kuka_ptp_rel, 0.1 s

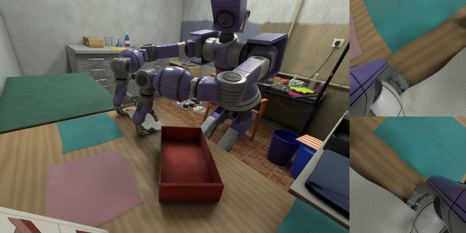R joints 108 39 -86 81 81 -82 36, 530 -178 28, -57 -4 -82, 81 10 -57, 49, tips 15 11 124, 21 75 125, 4 76 124, -13 80 122. L joints 105 19 -82 79 74 -87 62, 516 9 28, -57 -6 -82, -82 -2 57, 51, tips 15 -9 124, 21 -75 125, 4 -76 124, -13 -79 122. Torso joints 375. Base. Camera 811 562 406, -55 -70 -46, -81 58 8

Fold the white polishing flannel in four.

R: PTP_REL {A1 0.03, A2 0.03, A3 0.02, A4 0.03, A5 0.02, A6 -0.05, A7 0.00}
R: GRIP(62.1)
R: SET_index({index_x 0.0, index_y 1.5, index_z 0.1})
L: PTP_REL {A1 -0.01, A2 0.08, A3 0.02, A4 0.27, A5 0.00, A6 -0.07, A7 0.17}
L: GRIP(68.4)
L: SET_index({index_x 0.0, index_y -1.4, index_z -0.5})
L: SET_middle({middle_x 0.0, middle_y -2.4, middle_z 0.5})
L: SET_ring({ring_x 0.5, ring_y -1.2, ring_z -0.3})
